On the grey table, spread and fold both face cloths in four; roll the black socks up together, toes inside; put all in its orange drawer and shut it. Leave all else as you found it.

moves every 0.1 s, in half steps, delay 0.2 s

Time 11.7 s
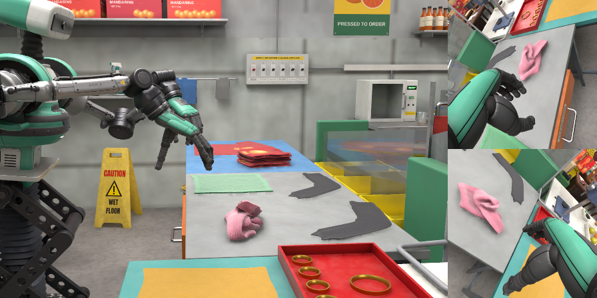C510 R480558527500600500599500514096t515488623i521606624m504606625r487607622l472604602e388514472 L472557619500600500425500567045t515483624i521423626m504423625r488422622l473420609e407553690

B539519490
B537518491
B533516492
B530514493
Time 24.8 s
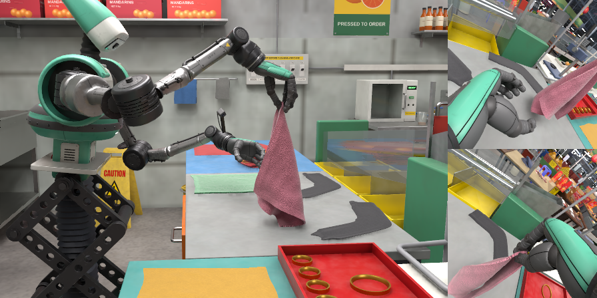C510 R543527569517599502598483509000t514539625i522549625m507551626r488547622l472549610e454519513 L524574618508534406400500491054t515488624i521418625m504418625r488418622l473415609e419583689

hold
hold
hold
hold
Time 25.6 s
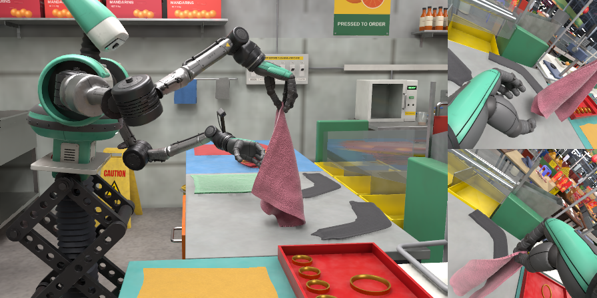C510 R543527569517599502598483509000t514540625i522549625m507551626r488547622l472549610e454519513 L524574618508534406400500491054t515488624i521418625m504418625r488418622l473415609e419583689

hold
hold
hold
hold
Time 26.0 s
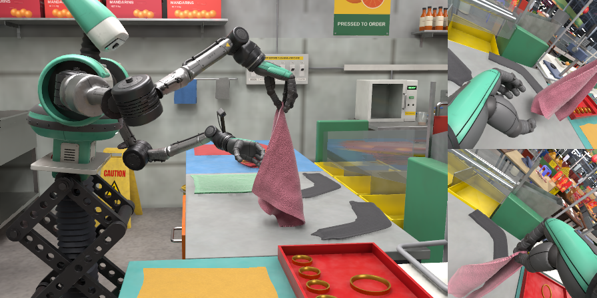C510 R543527569517599502598483509000t514540625i522549625m507551626r488547622l472549610e454519513 L524574618508534406400500491054t515488624i521418625m504418625r488418622l473415609e419583689

hold
hold
hold
hold
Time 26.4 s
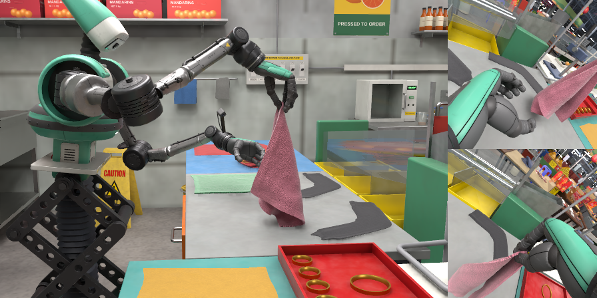C510 R543527569517599502598483509000t514540625i522549625m507551626r488547622l472549610e454519513 L524574618508534406400500491054t515488624i521418625m504418625r488418622l473415609e419583689

hold
hold
hold
hold
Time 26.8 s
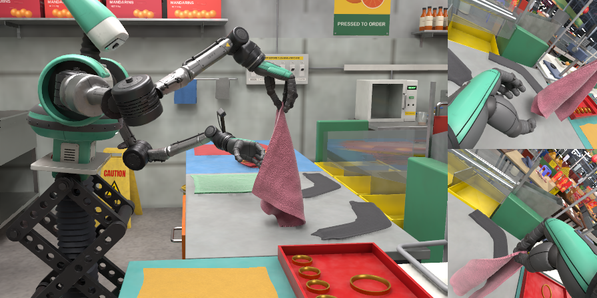C510 R543527569517599502598483509000t514540625i522549625m507550626r488547622l472549610e454519513 L524574618508534406400500491054t515488624i521418625m504418625r488418622l473415609e419583689

hold
hold
hold
hold
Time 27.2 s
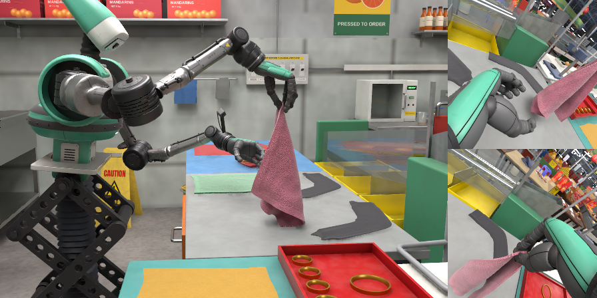C510 R543527569517599502598483509000t515540625i522549625m507550626r488547622l472549610e454519513 L524574618508534406400500491054t515488624i521418625m504418625r488418622l473415609e419583689

hold
hold
hold
hold
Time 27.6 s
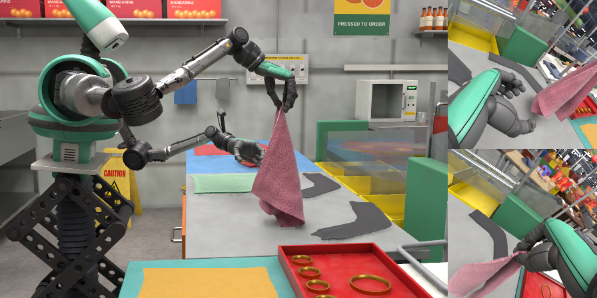C510 R543527569517599502598483509000t515540625i522549625m507550626r488547622l472549610e454519513 L524574618508534406400500491054t515488624i521418625m504418625r488418622l473415609e419583689

hold
hold
hold
hold
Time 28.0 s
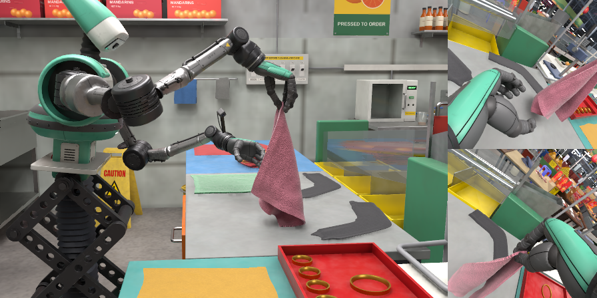C510 R543527569517599502598483508000t515540625i522549625m507550626r488547622l472549610e454519513 L524574618508534406400500491054t515488624i521418625m504418625r488418622l473415609e419583689

hold
hold
hold
hold
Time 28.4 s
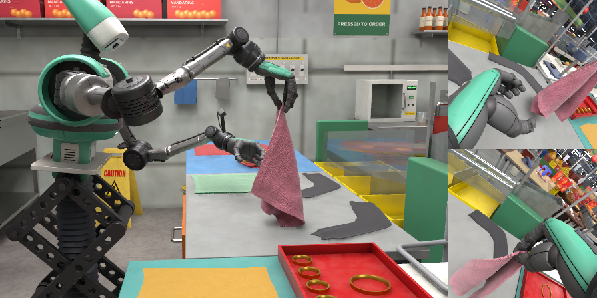C510 R543527569517599502598483508000t515540625i522548625m507550626r488547622l472549610e454519513 L524574618508534406400500491054t515488624i521418625m504418625r488418622l473415609e419583689

hold
hold
hold
hold
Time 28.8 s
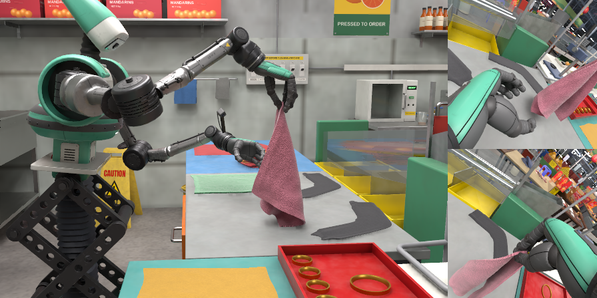C510 R543527569517599502598483508000t515540625i522548625m507550626r488547622l472549610e454519513 L524574618508534406400500491054t515488624i521418625m504418625r488418622l473415609e419583689

hold
hold
hold
hold
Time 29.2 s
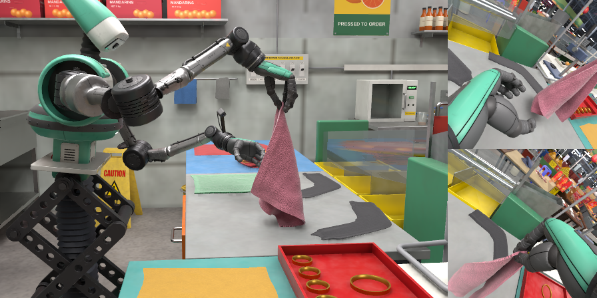C510 R543527569517599502598483508000t515540625i522548625m507550626r488547622l472549610e454519513 L524574618508534406400500491054t515488624i521418625m504418625r488418622l473415609e419583689

L500498500e507488531
Le520472568
L498498500e527460585
Le529452581
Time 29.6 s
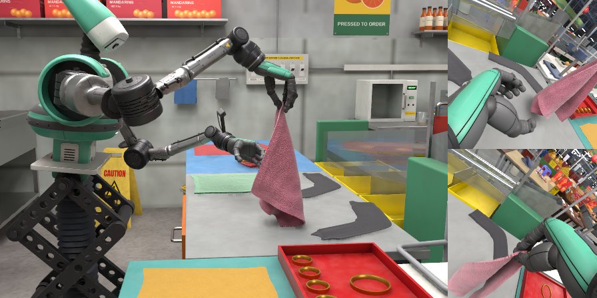C510 R543527569517599502598483508000t515540625i522548625m507550626r488547622l472549610e454519513 L524573618508534407400500491054t515488624i521418625m504418625r488418622l473415609e421580695

L498500500e532446573
Le533442563
Le532442553
Le532442545
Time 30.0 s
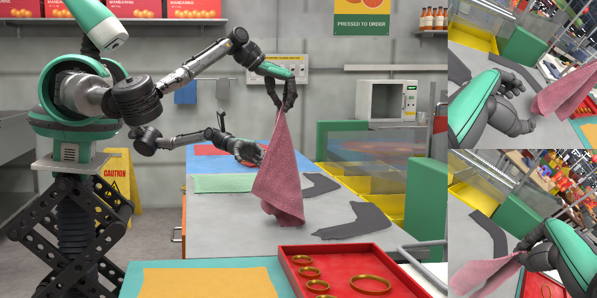C510 R543527569517599502598483508000t515540624i522548625m507550626r488547622l472549610e454519513 L524574618509534406400500491054t515488624i521418625m504418625r488418622l473415609e427570711

L500500500e531444539
Le528448530
L500500500e524450524
L498500500e523454518
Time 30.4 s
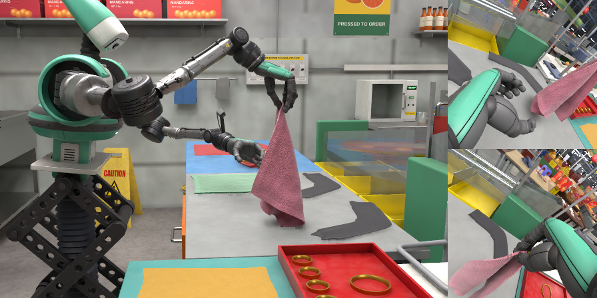C510 R543527569517599502598483508000t515541624i522548625m507550626r488547622l472549610e454519513 L524573618509534406400500491054t515488624i521418625m504418625r488418622l473415609e433558719

Le521460516
Re498496498 Le517464511
Le515468507
Le514470505
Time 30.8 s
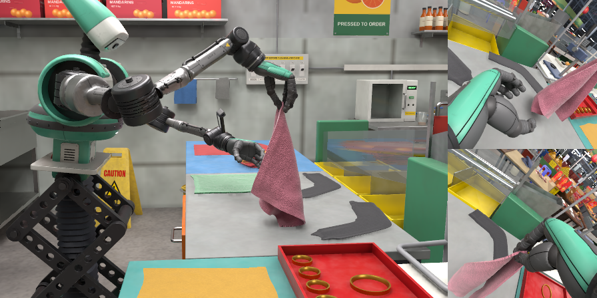C510 R543527569517599502598483509000t515541624i522548625m507550626r488547622l472549610e454519513 L524574618509534406400500491054t515488624i521418625m504418625r488418622l473415609e437550722

L498502498e512480503
R500500500500506500500 L490502481500490500500e493526489
R500500500500514498500 L479504462500476500500
R500498500500522498500 L469506443500462500500
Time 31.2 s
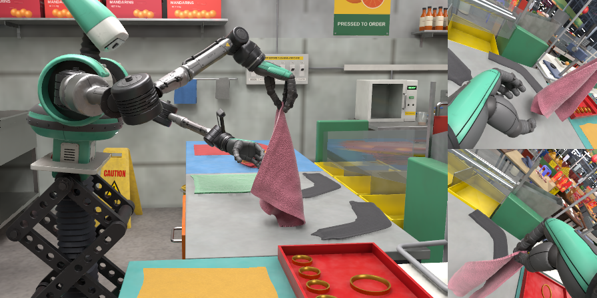C510 R543527569517599501598483507000t515541624i522548625m507550626r488547622l472549610e454518513 L523574617511534407401500489054t515488624i521418625m504418625r488418622l473415609e439548722

R498498500500526500500 L464508431500452500500e455622408
R498498502500528500500 L462506425500446500500e461610384
R500498500498528500500t506539478 L462506425498446500500e465592369
R500500502498526500500 L466506431498450500500e471568371
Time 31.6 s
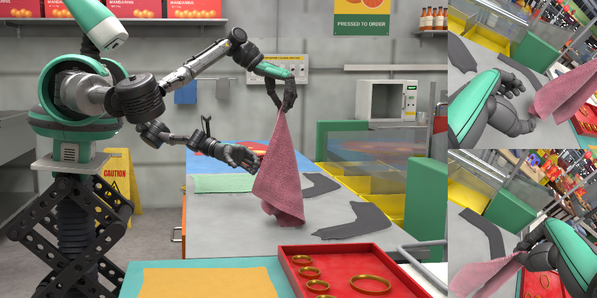C510 R543527569517598499598483492000t515541624i522549625m507550626r488547622l472549610e456518514 L518576606535535413407501463054t515488624i521418625m504418625r488418622l473415609e432566711

R500498500500524500500 L471506439500458500500
R498498502500518500500 L476504452500468500500
R498498500498512500500 L483502464500478500500
R500500502498506500500 L490502481500488502500
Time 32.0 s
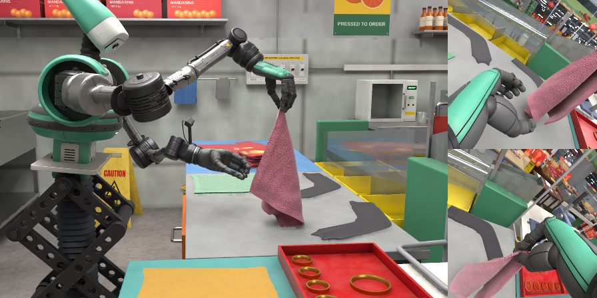C510 R543527569517598496595483475000t515541624i522549625m507550626r488547622l472549610e459517518 L512577593561534429424501435054t515488624i521418625m504418625r488418622l473415609e426580686

L497500494
hold
L500500500500500500500
hold
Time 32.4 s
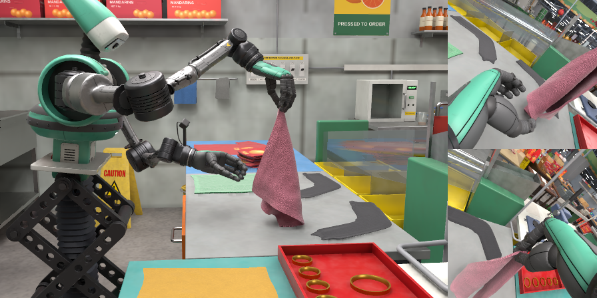C510 R543527569517598494594482471000t515541624i522549625m507550626r488547622l472549610e460517519 L511577590566534434429500429054t515488624i521418625m504418625r488418622l473415609e425582677

hold
hold
hold
hold
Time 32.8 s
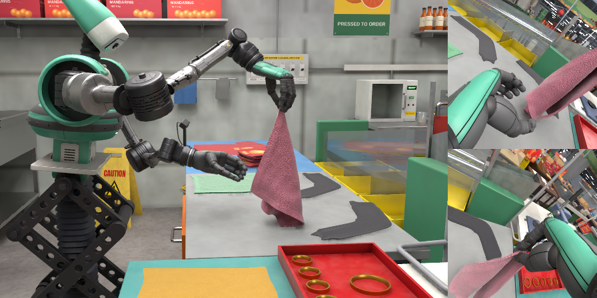C510 R543527569517598494594482471000t515541624i522549625m507550626r488547622l472549610e460517519 L511577590566534434429500429054t515488624i521418625m504418625r488418622l473415609e425582677

hold
hold
hold
hold
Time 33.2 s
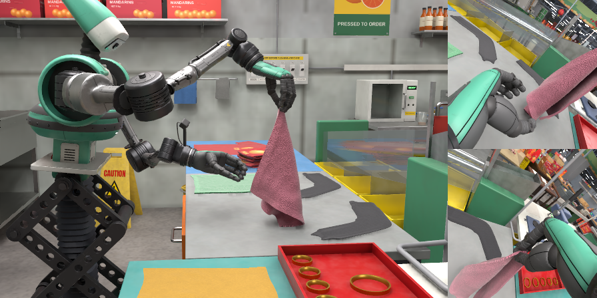C510 R543527569517598494594482471000t515541624i522549625m507550626r488547622l472549610e460517519 L511577590566534434429500429054t515488624i521418625m504418625r488418622l473415609e425582677

hold
hold
hold
hold
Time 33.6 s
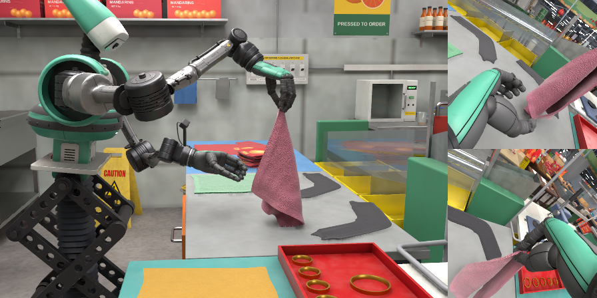C510 R543527569517598494594482471000t515541624i522549625m507550626r488547622l472549610e460517519 L511577590566534434429500429054t515488624i521418625m504418625r488418622l473415609e425582677

L505504484t500497500i500502500m500502500r500502500l500501500
L513508469t500494500i500505500m500505500r500505500l500507500
L518510453l500510500
L523514444t500495500i500505500m500505500r500505500l500504500e532480456
L529514440t500497500i500505500m500505500r500505500l500504500e553464460
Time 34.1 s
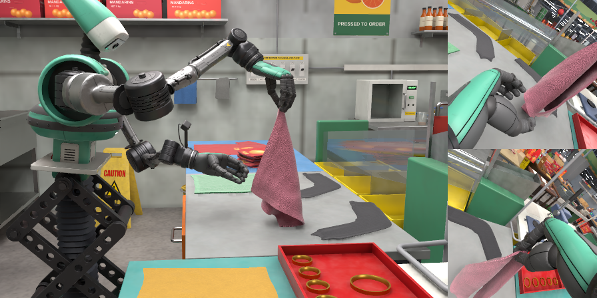C510 R543527569517598494594482471000t515541624i522549625m507550626r488547622l472549610e460517519 L513579586566534434429500429048t515484624i521421626m504421625r488421622l473420609e426582674

L537514447t500497500r500505500e559456465
L536510457t500492499i500505499m500502499r500503500l500502500e551458468
L533508467t500499500i500501500m500501500e541464471
R498498500 L524504474t500495499i500504499m500502499e530470478
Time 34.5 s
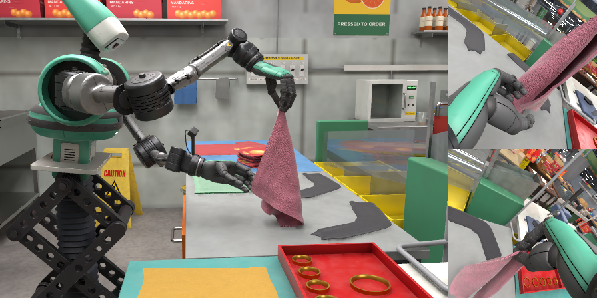C510 R543527569517598494594482471000t515542624i522549625m507550626r488547622l472549610e460517519 L520582573567534434429500429036t515479624i521428625m504427625r488427622l472425609e437573663

L518502481t500502501i500499501m500500501e521478484
L509500491i500499500
hold
hold
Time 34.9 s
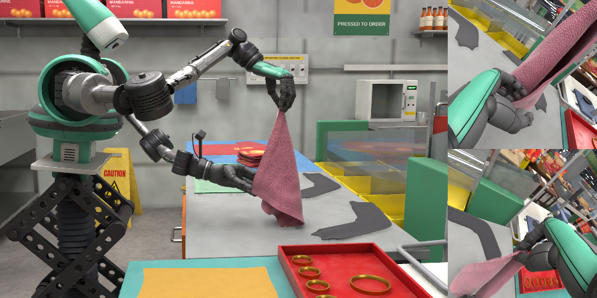C510 R543527569517598494594482471000t515542624i522549625m507550626r488547622l472549610e460517519 L525583569567534434429500429034t515477624i521428626m504427625r488427622l472425609e442569659

hold
hold
L500500500
hold
hold
